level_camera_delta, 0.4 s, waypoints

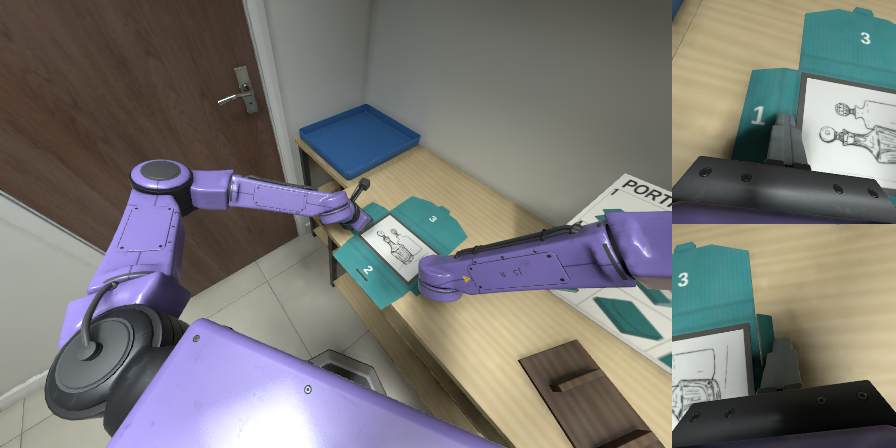R 298 569 250, 48 80 37, 62 0 -79, 0. L 101 567 438, 51 76 40, 61 1 -79, 0. Base. Camera 587, 0 80 60, 100 0 0

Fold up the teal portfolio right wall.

R496495506500501500500 L501505500499500500501 B500500500
